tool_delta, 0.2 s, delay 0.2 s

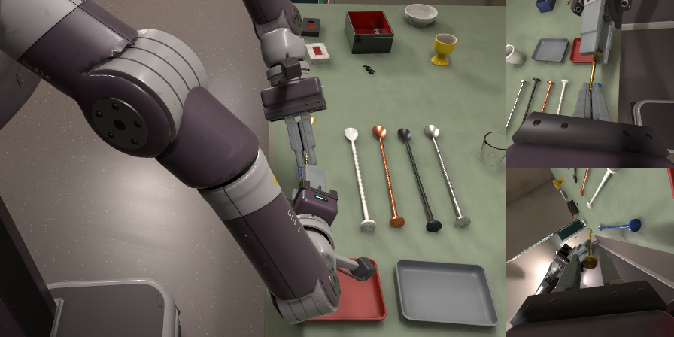R 79 539 520, 11 26 96, -34 92 -22, 36. L 84 553 592, 20 69 -70, -95 30 2, 6. Camera 665, 0 70 72, 100 0 0

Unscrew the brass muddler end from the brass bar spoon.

R500500500501500600500 L500500500500500500494
